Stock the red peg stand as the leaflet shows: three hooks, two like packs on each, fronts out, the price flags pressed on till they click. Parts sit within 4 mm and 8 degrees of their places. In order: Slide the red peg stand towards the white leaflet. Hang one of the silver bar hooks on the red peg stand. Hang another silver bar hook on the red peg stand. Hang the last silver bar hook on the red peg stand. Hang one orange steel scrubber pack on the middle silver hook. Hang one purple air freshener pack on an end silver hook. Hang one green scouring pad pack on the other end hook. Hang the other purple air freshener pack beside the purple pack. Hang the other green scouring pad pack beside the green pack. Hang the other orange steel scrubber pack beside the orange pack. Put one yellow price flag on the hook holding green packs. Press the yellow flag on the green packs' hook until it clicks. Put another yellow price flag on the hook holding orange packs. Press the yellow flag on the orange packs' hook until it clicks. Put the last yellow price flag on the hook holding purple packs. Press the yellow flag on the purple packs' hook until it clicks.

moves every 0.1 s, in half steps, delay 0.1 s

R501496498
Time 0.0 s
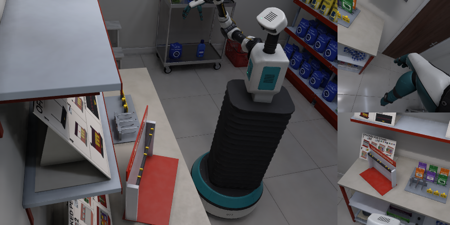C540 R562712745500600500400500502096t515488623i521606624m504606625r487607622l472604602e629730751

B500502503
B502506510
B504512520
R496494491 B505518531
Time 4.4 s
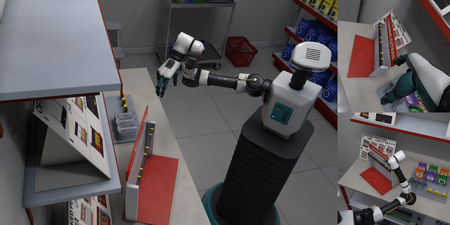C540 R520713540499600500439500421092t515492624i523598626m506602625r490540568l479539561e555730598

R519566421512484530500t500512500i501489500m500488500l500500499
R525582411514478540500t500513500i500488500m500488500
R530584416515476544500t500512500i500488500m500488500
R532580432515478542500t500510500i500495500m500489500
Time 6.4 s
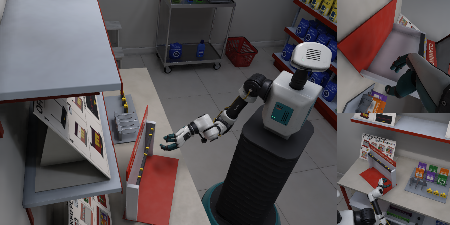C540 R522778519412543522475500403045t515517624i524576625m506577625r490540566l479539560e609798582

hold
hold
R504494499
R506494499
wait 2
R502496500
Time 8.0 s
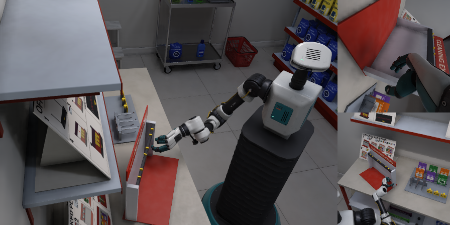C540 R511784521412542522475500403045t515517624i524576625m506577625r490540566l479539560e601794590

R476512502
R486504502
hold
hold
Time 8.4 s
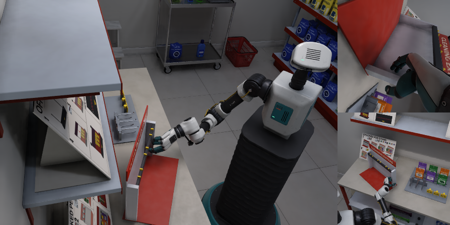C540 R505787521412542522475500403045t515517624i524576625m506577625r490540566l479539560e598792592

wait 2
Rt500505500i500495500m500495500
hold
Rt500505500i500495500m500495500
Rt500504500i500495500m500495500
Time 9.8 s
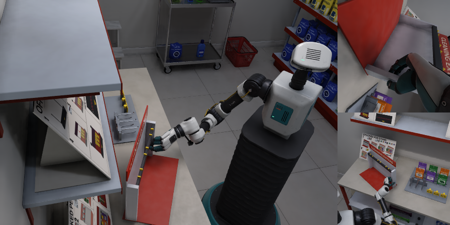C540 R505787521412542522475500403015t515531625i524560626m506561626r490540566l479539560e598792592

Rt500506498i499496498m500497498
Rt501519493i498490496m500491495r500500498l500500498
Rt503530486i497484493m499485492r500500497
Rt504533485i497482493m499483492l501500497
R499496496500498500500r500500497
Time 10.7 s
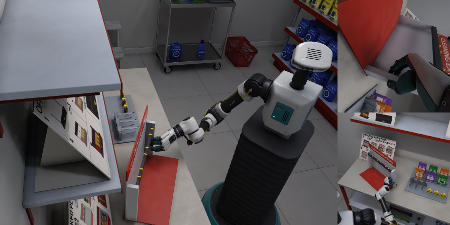C540 R504787521412542520478500403010t516530625i525555625m507556624r491540561l479540555e597791592

R459498475500490502500i496487494m499488494r500501497l500500498
R460496473500490500500
R462496471498490500500t504540483m499492496r500501498l500501498
R463494470498490500500
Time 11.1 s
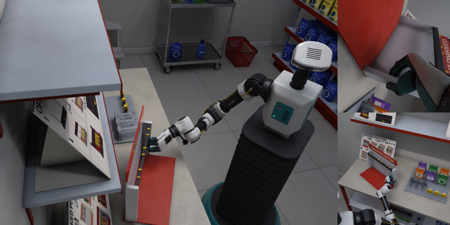C540 R499787519411542516482501402010t515524625i523549622m507550621r490541558l479540552e593790590

R463494468498490500500r499501499
R465494468496488501500l500501499
R466494465496488501500i498494497r500502499
R476494469
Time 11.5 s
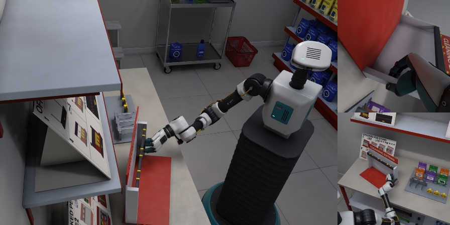C540 R494787517410542513487502401010t515523625i522548622m506548620r490542556l478541551e590788588

hold
R492494475
hold
R499492480496496501500
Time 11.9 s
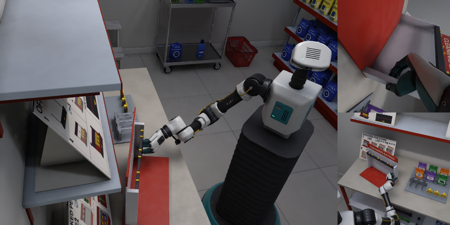C540 R491787515410542510489502401010t515522625i521547621m506548620r490543556l478542551e588788586

hold
hold
R495494470
R488494460
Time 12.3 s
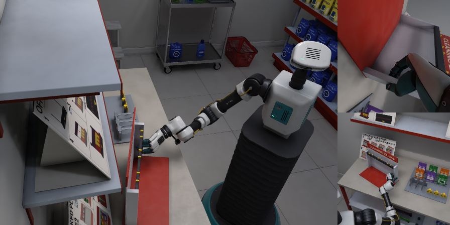C540 R491787514410542510490501401010t515522625i521547621m506548620r490543556l478542551e588788587

R486494452
R486494452
R492492459t505546482
hold
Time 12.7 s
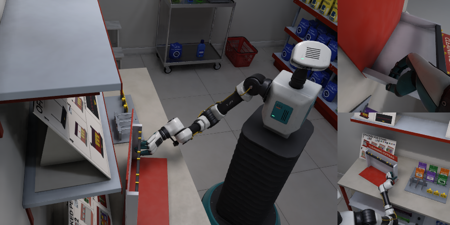C540 R488787511410542510490502401011t514521625i521546621m506547620r490543556l478542551e587788581

R501492473
hold
hold
R506492490498498500500t502524494i500497499m499498499
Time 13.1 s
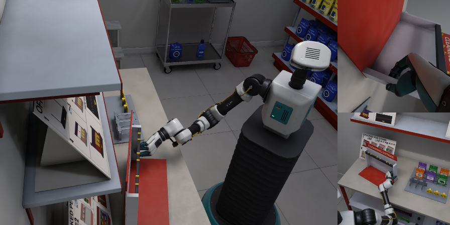C540 R488787510410542509491501400010t514522625i521547621m506547620r490543556l478542551e587788579

R509492504498496500500t500499500i500499500m500499500
R509492510t500497500i500502500m500502500
R510492514t500495499i500503499m501503499
R508494515500498500500t500493499i500513501m501515501r500499502l500499501
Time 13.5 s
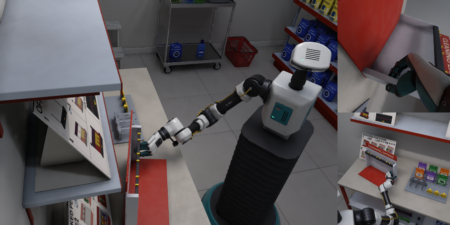C540 R488787510410542507493500400015t514519625i522549622m506550621r490543556l478542551e587787583

R506496515t501489499i502529503m502528503r500496504l501498505
R503496512t501495499i501529502m500528503r500499505l500499504
R506494507t501500500i501517502m499515503r500499503l501498504
R526488504t500503500r500501504l500499504
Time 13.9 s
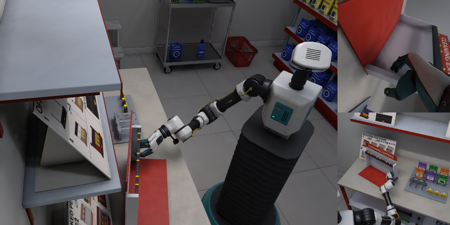C540 R489786513409542506494500400052t515511624i523578625m508578624r490541560l478540555e586786588

R549482506i501499501l501499504
R564476508r500501503l500501503
R566474510t500501500r500500502l500500502
R553478507l500500501
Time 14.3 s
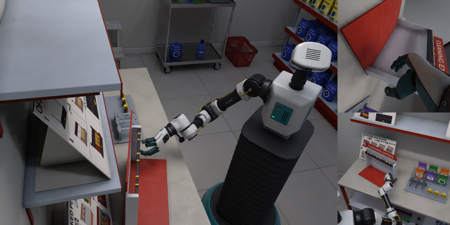C540 R498784514410542506494500400051t515514624i524579626m507579625r490542564l479539559e588787593

R538484505
R519490501r500499501
hold
hold
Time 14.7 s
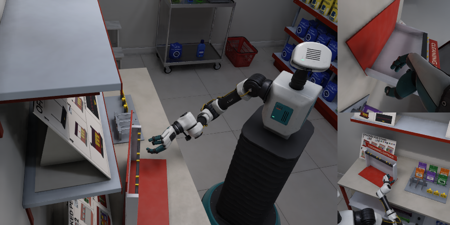C540 R504781515410542506494500400050t515514624i524579626m507579625r490540566l479539560e591787596

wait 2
Rt500499500i500502500m500499500
Rt500494501i498508501m499491497
Rt500485501i495517501m498474481
Rt500478500i494521499m499468462
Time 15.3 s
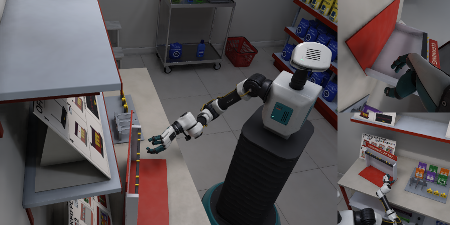C540 R504781515410542506494500400054t515510625i523585627m506573623r490540566l479539560e591787596

Rt500481498i494517497m501477458
Rt500488498i496509497m501491471
hold
Rm500500495
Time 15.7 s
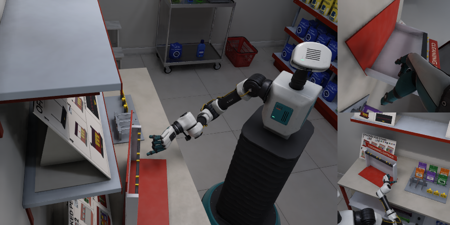C540 R504781515410542506494500400070t515489623i516604624m506544579r490540566l479539560e591787596

Rm500500498
R502500508508500500500t500511501i499489501
R501504520524500498500i499488501
R497512538542502495500t500514501i500488500
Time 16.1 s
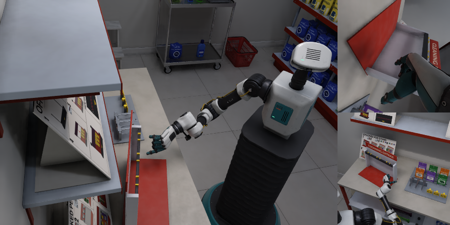C540 R504782516410542507494504400061t515494624i515597626m506544574r490540566l479539560e591787596

R494516549558502491500t500512500i500490499
R486520559567504489500t500513500i500489500
R476518560570502490500t500512500i500487500
R461520559572502490500t500512500i500488500
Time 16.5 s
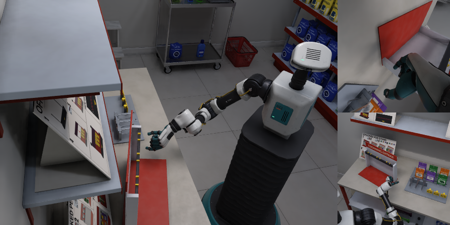C540 R502785527412540525493542410038t515510624i515582625m506544574r490540566l479539560e587785594

R448518556572504490500t500510500i500488500
R437518553569504489500t500509500i500488500
R428516549569504489500t500509500i500489500
R430514543564504490500t500510500i500494500
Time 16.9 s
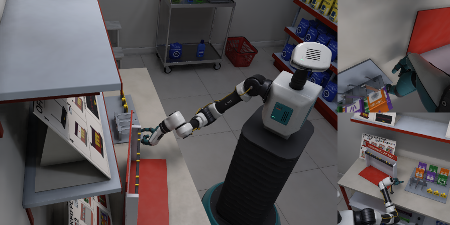C540 R493789538414531541496576435020t515521625i515569626m506544574r490540566l479539560e583785582

R438510532556504492500t500502499i500496499
R452506523542502494500t501513496i502485495m500500498r500500498l500501498
R465502515530502495500t500503499i500496499m501500500r499500500l501500500
R480500509518500497500t501514496i502488496m500500498r500500499l501500499
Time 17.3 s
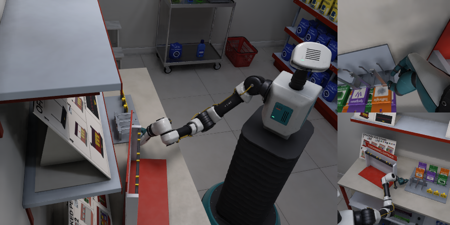C540 R480791545417519553501595468006t515530623i516559624m506544574r490540565l478539559e578781567

R493498504508500500500t502522492i503482492m500500497r500500497l500500497
Rt500498501i500503501m500500501r500500501l500500501
Rt500497502i499504502m500500498r500501498l500501498
Rt499492503i497511503m500500503r500500502l500500502
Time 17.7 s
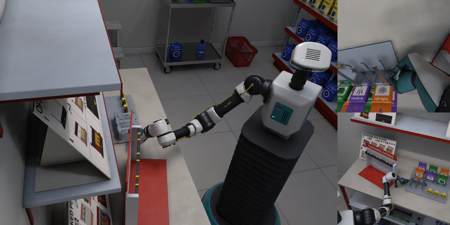C540 R477792546418515554502597476000t516538622i518552623m506543572r490540564l479539558e577780563

R500496502r500500502
R490496509500500502500i498506501m500500502r500500502
R478496520r500500501
R471498524499500502500
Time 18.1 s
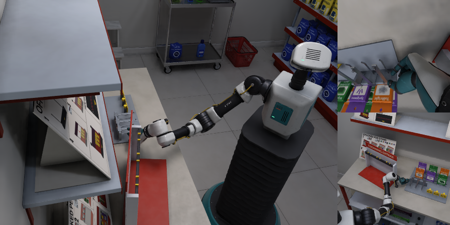C540 R475792547417515555501597476005t515532624i516561625m506544574r490540566l478539559e577780563

R472498521
R477498516
R482496511
hold
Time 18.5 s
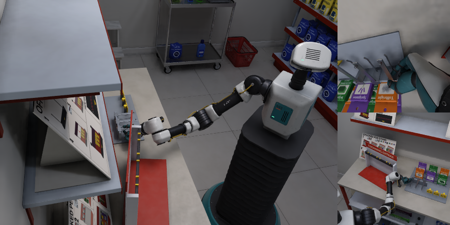C540 R469792551417514555501597476005t515532624i515561625m506544574r490540566l478539559e574777565

R499496502
hold
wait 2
Rt500505500i500497500
hold
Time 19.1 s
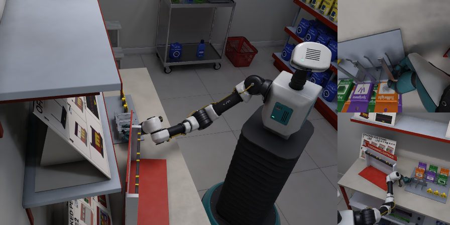C540 R468792552417514554501597475005t515532624i515561625m506544574r490540566l478539559e573776565

Rt500505500i500497500
Rt500504500i500496500
Rt500504500
Rt500499500i500496500
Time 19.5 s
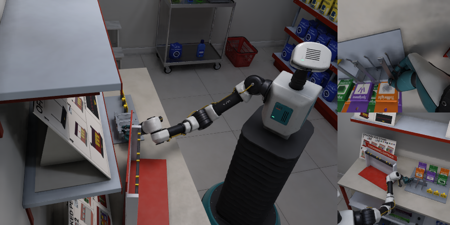C540 R468792552417514554501597475000t515538625i516557625m506544574r490540566l478539559e573776565

Rt500499500i500496501
Ri500496500
Rt500503499i500498499
Rt501508497i501494497m500500499r500500499l501500499
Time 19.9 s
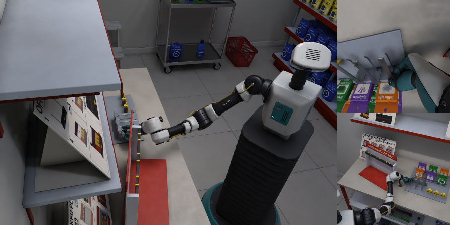C540 R468792552417514554501597475000t515537625i516554626m506544574r490540566l478539559e573776565

Rt501513496i502490496m500500497r500500497l501500497
Rt501513496i502488495
Rm500500497r500500497l501500497
Rm500500497r500500497l501500498
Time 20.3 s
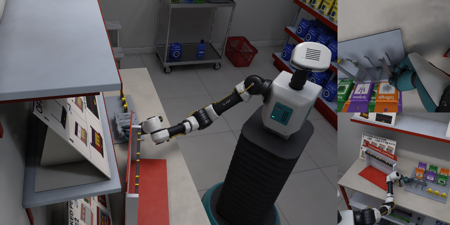C540 R468792552417514554501597475000t515539624i516553625m506544571r490540563l479539556e573776565

R504494499t502512496m500500497l500500498
R504484499m500500497r500500497l500500498
R504472499
R504462501t502511496m500500497r500501497l500501498
R505460503
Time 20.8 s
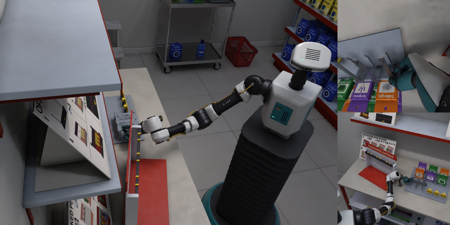C540 R468790552417515554501597475000t515540624i516554625m506544567r491540559l479539554e573776565

R507462502m500500497l500501498
R507468502r499501499l500501499
R506478500
Rm500501499r499501499l500501499
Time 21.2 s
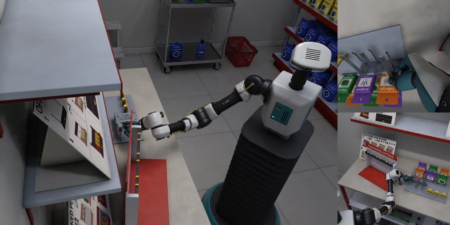C540 R469784552417514554501597475000t515540624i516554625m507544564r490541557l479541552e572775565

hold
hold
R525486492500502500500r500501499
R549474481
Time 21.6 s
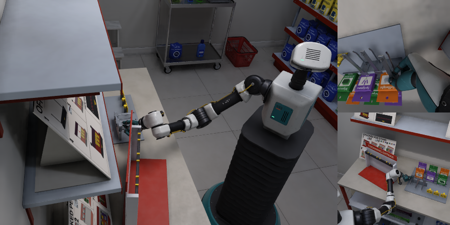C540 R469783552417514554501597475000t515540624i516554625m507545563r490542556l478542551e571774565

R577462464502504500500
R590454454502506501500
R594450441502508501500
R593448435503508503500
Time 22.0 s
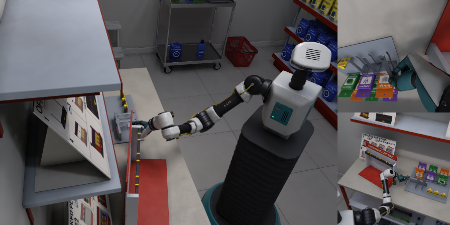C540 R484776545419514557500597476000t515540624i516554625m507545563r490543556l478542551e576778563

R587446428501510504500
R579442422500512502500
R569436416500512502500
R558432413500512502500
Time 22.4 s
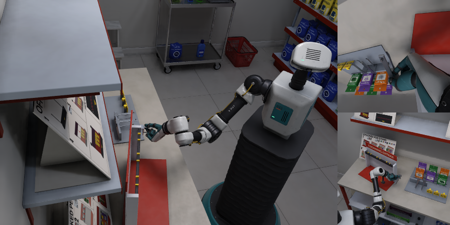C540 R500766531422513562497597477000t515540624i516554625m507545563r490543556l478542551e583780546

R545430410500512502500
R530426406502512500500
R509428405503510497500
R493430407503508495500
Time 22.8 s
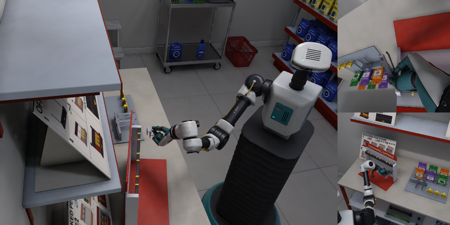C540 R508753513427512568495597478000t515540624i516554625m507545563r490543556l478542551e588770525

R477436419501506496500
R473446435500506494500
R473462457500506492500
R479474472500504492500
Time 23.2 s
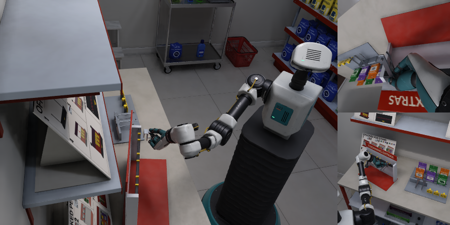C540 R503742497432514572498598480000t515540624i516554625m507545563r490543556l478542551e585749512

R489486488
hold
hold
hold
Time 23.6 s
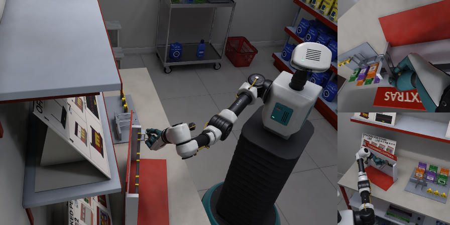C540 R501740495433516573501598480000t515540624i516554625m507545563r490543556l478542551e583738510

hold
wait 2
R505496503
hold
hold
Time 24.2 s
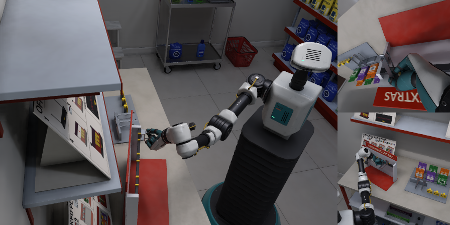C540 R501740495433516572501598480000t515540624i516554625m507545563r490543556l478542551e583739510

hold
R496496501501502498500
R488498501502502493500
R484496502502502491500
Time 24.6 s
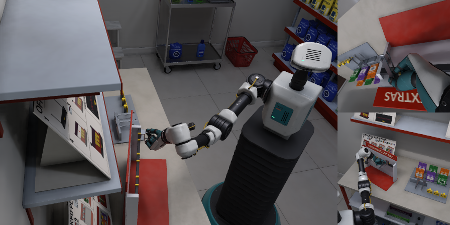C540 R500740495434516573502598480000t515540624i516554625m507545563r490543556l478542551e582738510

R488498503502500493500
R492502502
R494508501
R496512501500500500500
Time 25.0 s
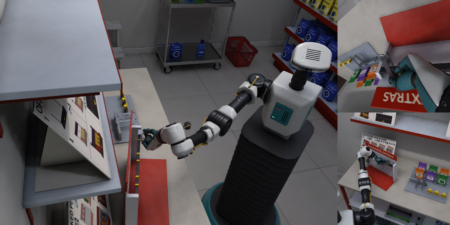C540 R497742495435518574506598482000t515540624i516554625m507545563r490543556l478542551e580732510

R500516502500500498500
R504520501501500498500
R504520501501500498500
R504520501
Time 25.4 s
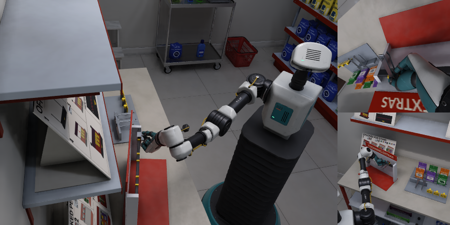C540 R497746495435518574507598482000t515540624i516554625m507545563r490543556l478542551e580732510

R505516503
R505508503
hold
hold
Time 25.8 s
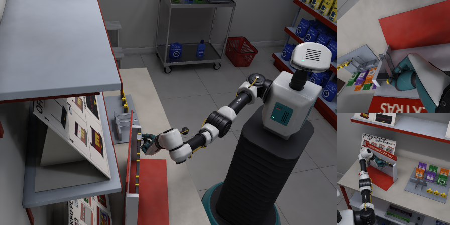C540 R497749496435518574507598482000t515540624i516554625m507545563r490543556l478542551e580734511

R504496501t501508497i502491496
Rt500503499i500497499
Rt500499500i500501500
Rt500496500i499503500
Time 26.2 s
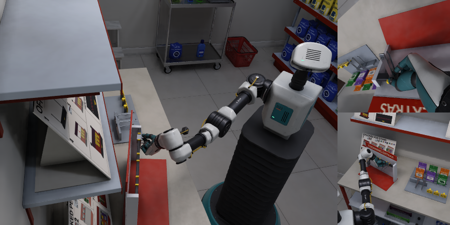C540 R497749496435518574507598482000t515540624i516555625m507545563r490543556l478542551e580734511

Rt500495500i499504500
Rt500494500i499506499m500498503r500500503l500499504
Ri499505500m500498505r500499503l500499503
Ri500503500m500499508r500498507l501498505
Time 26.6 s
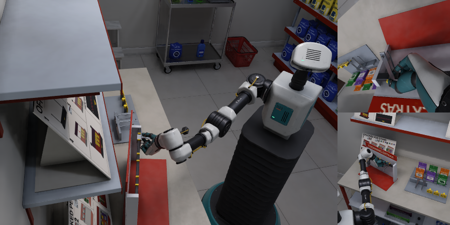C540 R497749496435518574507598482003t515534624i516560625m507544565r490542557l478541553e580734510

Rt500498501r500499503l500500503
Rm500501504r500500502l500501503
R506496500m500500502r500500502l500500502
R515496492m499500502
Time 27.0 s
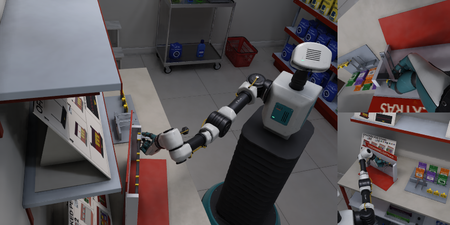C540 R497749495435518574507598482006t515532625i516562625m507543572r490541562l478541556e580734510

R526494481r500500502
R540492469m500500502r500500502l501500501
R549488465r500500502
R553488466
